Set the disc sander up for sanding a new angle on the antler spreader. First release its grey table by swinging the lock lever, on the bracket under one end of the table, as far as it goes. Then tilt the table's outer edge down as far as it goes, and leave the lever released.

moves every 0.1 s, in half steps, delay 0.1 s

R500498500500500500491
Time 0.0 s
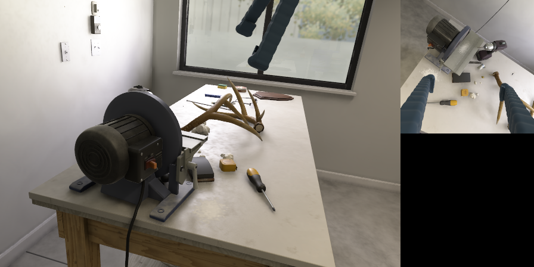C521 R527517445466590527495470595190e660372420

R499504498501502502500
R497516495503504501475
R494532489505506504500
R491548484506508506467
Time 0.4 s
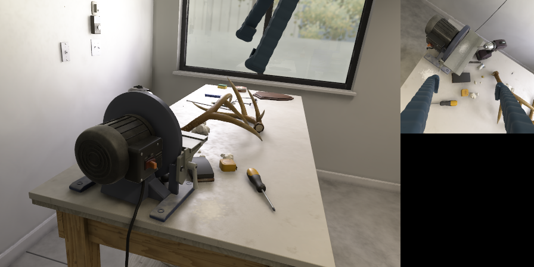C521 R527519444465589529497468595159e658372419

R496562480507508508500
R495570475506508511461
R496576472502508512500
R497576470500508512461
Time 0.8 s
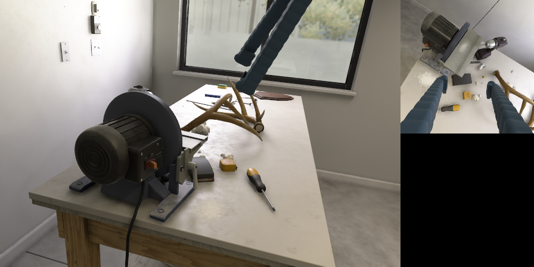C521 R525534439462585535506464593105e650375415

R498576471495510512500
R495578471491510512460
R495578471486510512500
R493576474483510511479
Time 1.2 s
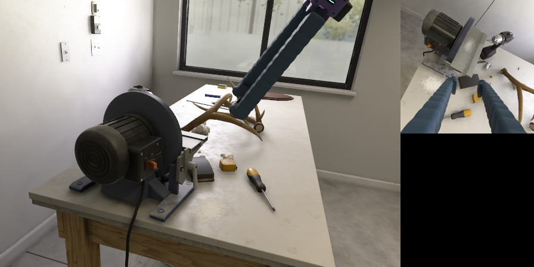C521 R524553432457583535517469594049e636381409

R489576476482512510500
R481578478480514509500
R475576480477514508500
R468574483474516507500
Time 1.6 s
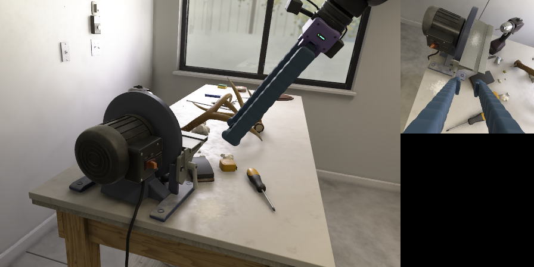C521 R520571427455584528528484594040e623388407

R468562488476516506500
R469550494480512504500
R475532496486508503500
R483518498490506503500
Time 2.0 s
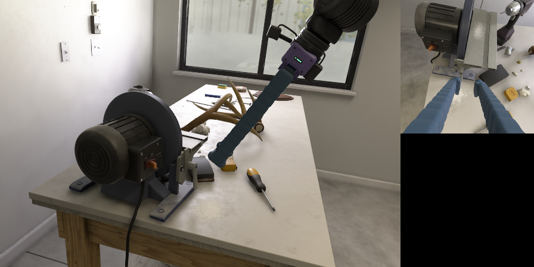C521 R514583425455587521538498592040e612395410

R490506499
hold
hold
hold
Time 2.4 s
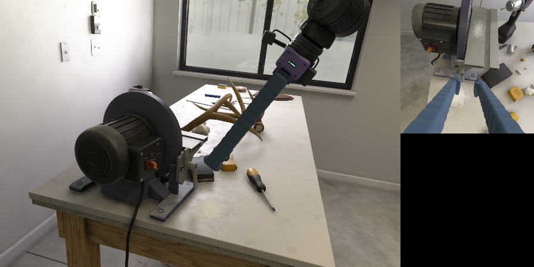C521 R513584425454587520539500592040e611396410

hold
hold
hold
R500496500
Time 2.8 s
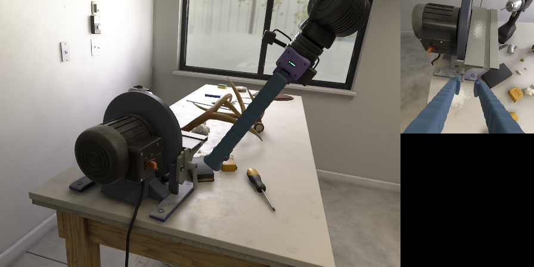C521 R513584425454587520539500592040e611396410

hold
hold
R498498501
R493510499
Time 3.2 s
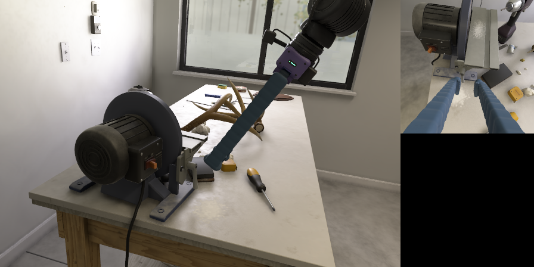C521 R513584425454587520539500592040e611396410

R486524496500502500500
R477542492
R473552488
R474552489
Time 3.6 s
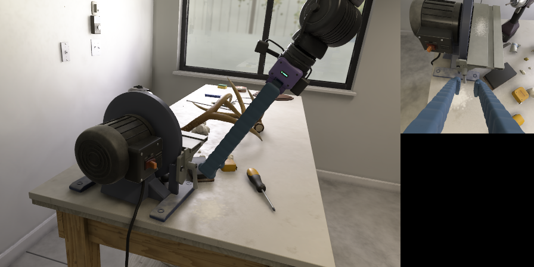C521 R509591423455587520540500592040e606401409

R474544494
R478538501
R480532504
R482524496
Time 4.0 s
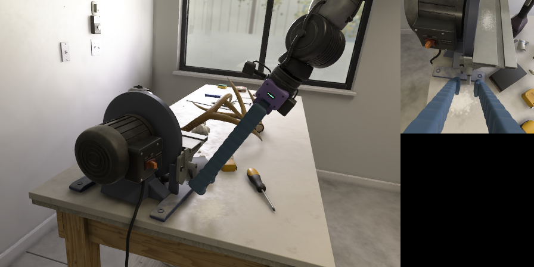C521 R504602423455587520540499592040e594411407

R485512485
R487504477
R488498475
R489492472
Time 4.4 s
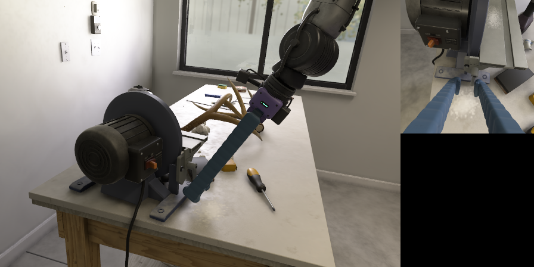C521 R501605419455587520540500592040e592414404

R491488471
R492484473
R491480475
R490476478
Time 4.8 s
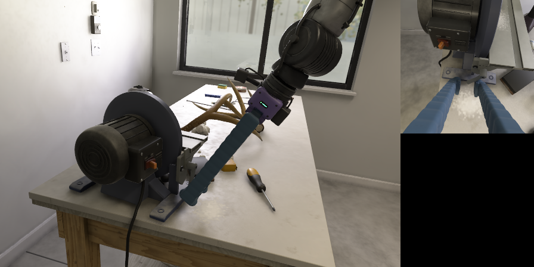C521 R499602413454587520540500592040e594413401

R492474482500500500500
R494474485
R494476489
R493478492
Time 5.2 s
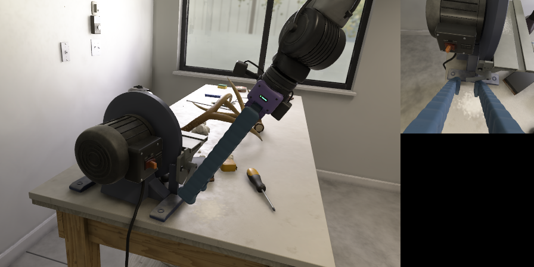C521 R499599410455587520541500591041e595412399

hold
hold
hold
R503470496
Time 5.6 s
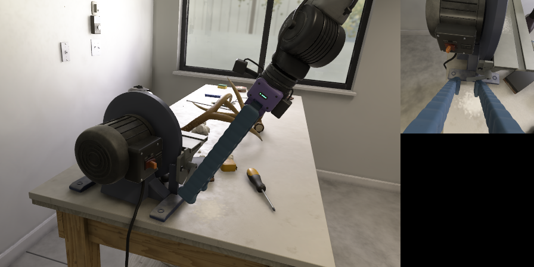C521 R499599410456587519542501591041e596411400

R514458497504498503496
R526442506505496502500
R537436518507496496492
R540442544508498489500
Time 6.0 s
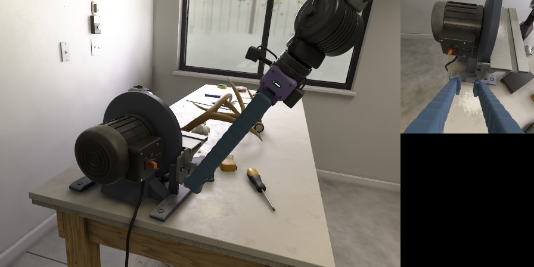C521 R504588410453586521540499592030e604403400

R533440560511500487492
R523440570511502487500
R512444576508504489493
R496452580505506488500
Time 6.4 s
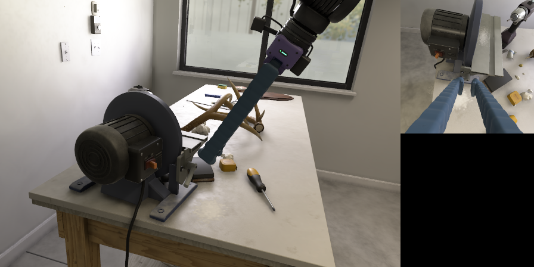C521 R508577422459587526539492592017e612396405

R484456582500506488494
R469468581496506489500
R456476581495504491492
R455484575493504492500
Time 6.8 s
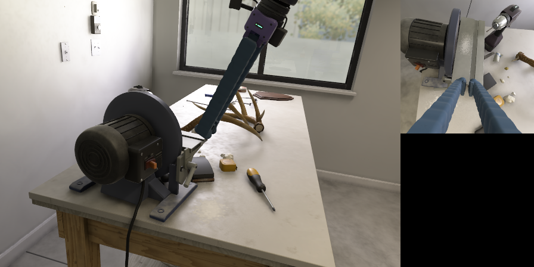C521 R503569440467591525542490590002e613394415

R460494563491502496500
R471508546494500497500
R484520529497500499500
R491528516
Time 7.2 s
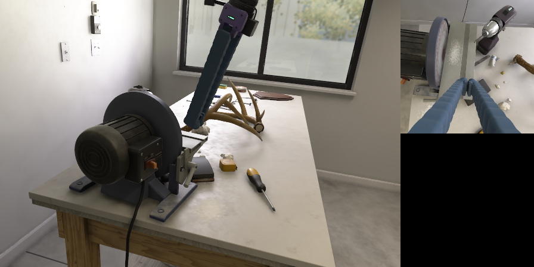C521 R495570452472594520543494590000e606399426

R500532512
R504534511501498502500
R504532511
R504530507
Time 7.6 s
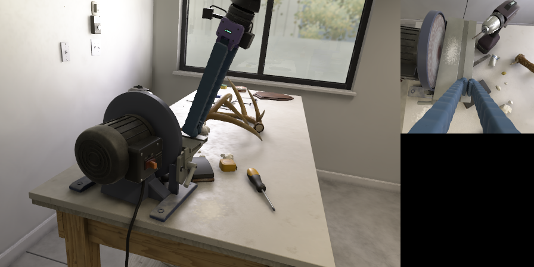C521 R496578454471594520542494591000e603402428

R502534504
R500536500
R501534497
R499530494
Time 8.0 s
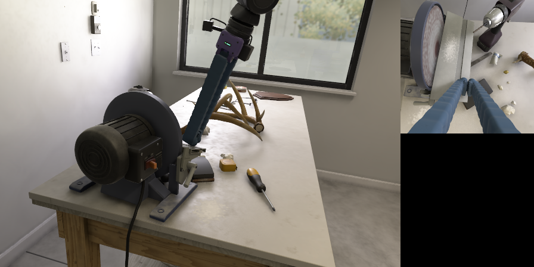C521 R495585454471594520542494591000e599406428

R499528494
R500516496
R501508497
hold
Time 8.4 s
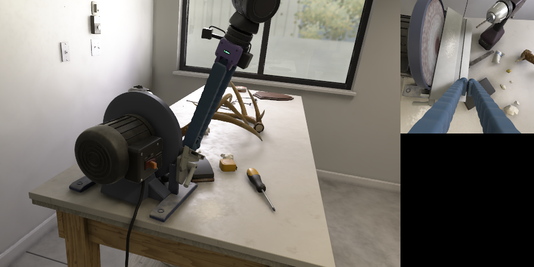C521 R495588454470593520542494590000e597407428

hold
R504492498
R509474500500500500510
R517448498500500500507
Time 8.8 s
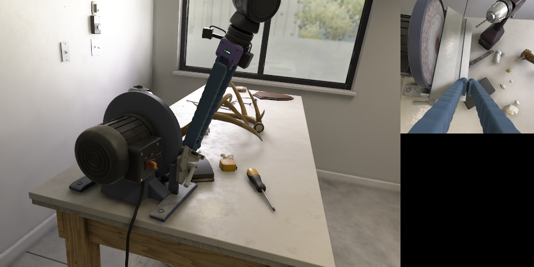C521 R496586453471594520542494591000e599406428

R528426496500500500540
R538414490500500500540
R546410484501502497540
R548408480501500497540
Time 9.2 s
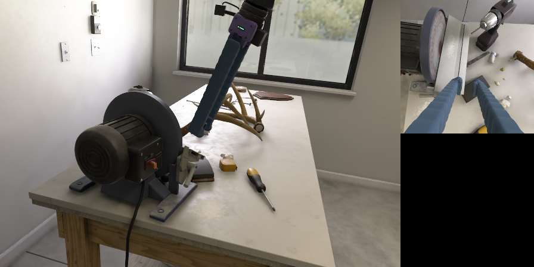C521 R504569451470593520542494590047e613394426

R549412477499500498540
R544422480499500498540
R535434485500500496540
R524452489500502496540
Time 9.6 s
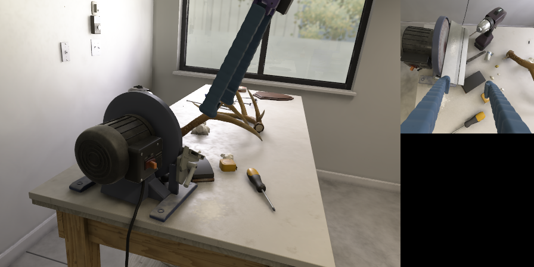C521 R513552447470593520542494591122e629384423

R516468491498502496540
R509482495499500498540
R502494499499500498531
hold
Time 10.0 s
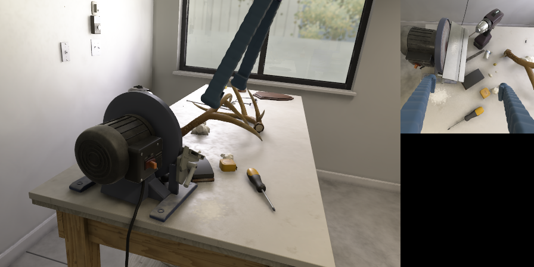C521 R515548446471594520543494590190e632382423

hold
hold
hold
hold
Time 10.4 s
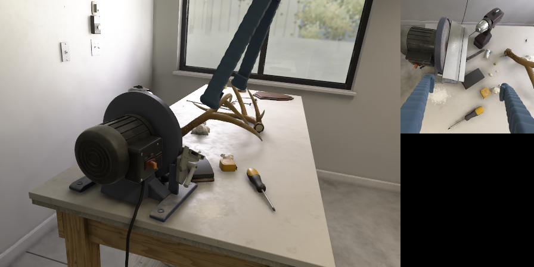C521 R515548446471594519543494590190e632383423

hold
hold
hold
hold
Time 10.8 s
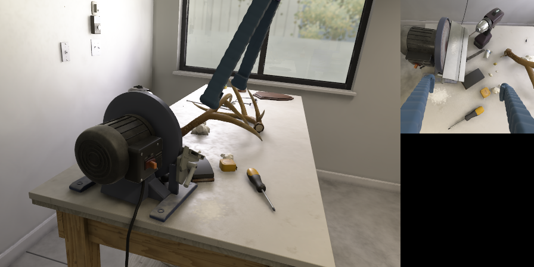C521 R515548446471594519543494590190e632383423

hold
hold
hold
hold
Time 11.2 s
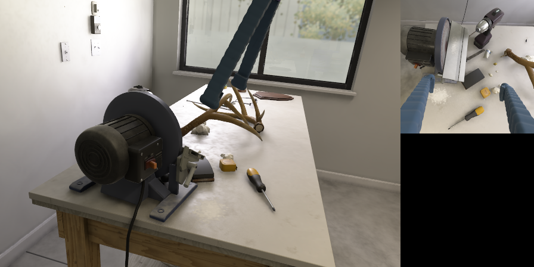C521 R515548446471594519543494590190e632383423

done
